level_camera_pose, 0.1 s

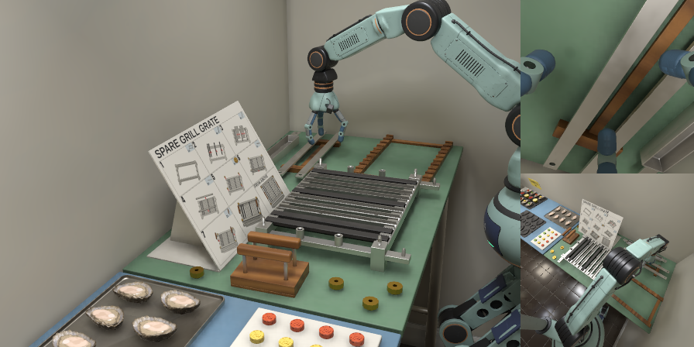R 179 587 1738, 1 100 -1, -91 1 41, 88, tips 0 -52 147, 45 26 146, -45 26 146. Base. Camera 664, -2 38 93, 100 4 0
R545647685501600499409501541088t500500500i500500500m500500500 B500500500

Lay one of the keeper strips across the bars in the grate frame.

R545648685500600500409501541089
